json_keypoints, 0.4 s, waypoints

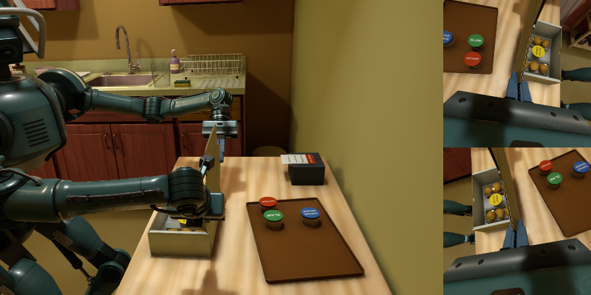R 601 -214 148, 0 68 -73, 100 0 0, 2. L 597 98 151, 2 -68 -73, -100 -3 0, 2. Base. Camera 729 -848 588, -12 91 -39, 99 11 -4
{"right": {"points": [600.2, -295.1, 236.4, 589.6, -213.6, 148.2, 611.7, -213.7, 148.3]}, "left": {"points": [594.2, 179.7, 238.7, 585.8, 97.9, 150.6, 607.7, 98.6, 150.6]}, "base": [0.0, 0.0, 0.000]}

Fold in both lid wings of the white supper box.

{"right": {"points": [562.7, -290.0, 236.4, 574.4, -208.5, 148.2, 598.4, -215.7, 148.3]}, "left": {"points": [558.7, 174.0, 238.7, 571.7, 92.6, 150.6, 595.5, 100.2, 150.7]}}
